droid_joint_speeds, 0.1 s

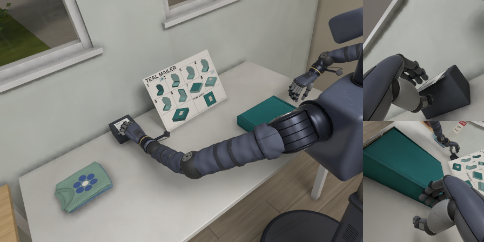R joints 87 64 -113 94 147 -51 -93, 467 -233 64, 0 26 -97, 0 97 26, 34, tips 15 22 124, 21 71 125, 4 71 125, -12 72 121, -27 74 110. L joints 44 50 -58 44 -88 -30 164, 718 602 77, 80 28 -53, -50 -18 -85, 30, tips 15 -25 125, 21 -69 126, 4 -69 125, -12 -70 122, -27 -72 109. Torso joints 673. Base. Camera -322 664 902, 74 -24 -63, -41 -90 -14

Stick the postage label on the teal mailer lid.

[0.00, 0.00, 0.00, 0.00, 0.00, 0.00, 0.00, 0.64, 0.000, 0.000, 0.000, 0.000, 0.000, 0.000, 0.000, 0.000, 0.000, 0.000, 0.000, 0.000, 0.000, 0.000, 0.000, 0.00, 0.00, 0.00, 0.00, 0.00, 0.00, 0.00, 0.81, 0.000, -0.035, 0.000, 0.000, 0.030, 0.000, 0.000, 0.025, 0.000, 0.000, 0.030, 0.000, 0.000, 0.024, 0.000, 0.000, 0.000, 0.000, 0.00]
